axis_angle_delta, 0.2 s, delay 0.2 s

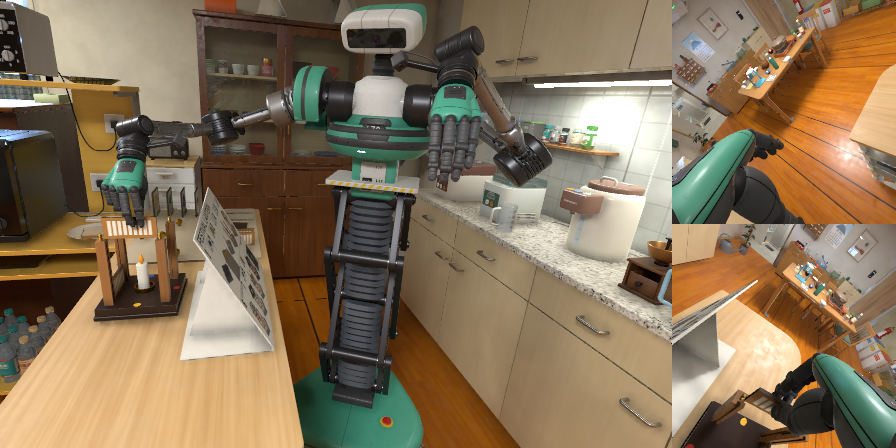R 493 -467 1080, 1 2 -100, 92 39 2, 0, tips 16 39 125, 25 53 126, 7 55 125, -10 43 56, -22 42 51. L 535 167 1268, 0 0 -100, -100 0 0, 96, tips 15 12 123, 21 -106 124, 4 -106 125, -13 -107 122, -28 -104 102. Base. Camera 1182 142 1367, -93 -20 -32, -23 97 6

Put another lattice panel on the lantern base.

right position: -0.1 0.0 -1.3; rotation: -0.91 0.34 -0.23 0.1; gripper: 0.0; thumb: 0.3 1.5 -0.5; index: -0.2 -0.8 -0.2; middle: -0.1 -0.6 -0.3; ring: 0.0 0.0 0.0; little: 0.0 0.0 0.0
left position: 0.0 0.0 0.0
base: 0.0 0.0 0.0
